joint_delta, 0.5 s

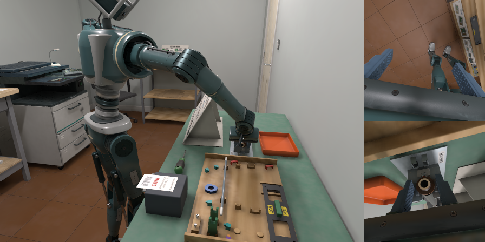R joints 67 93 -111 85 -23 35 82, 361 -519 54, 49 40 -77, -63 78 0, 41. L joints -31 114 31 121 107 -78 42, 367 327 270, 0 0 -100, 0 -100 0, 110. Torso joints 511. Base. Camera -447 -1125 532, 58 73 -35, 78 -62 -1

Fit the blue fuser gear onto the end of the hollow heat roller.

R504534536529440521556513 L501499500501500499500500 B500500500
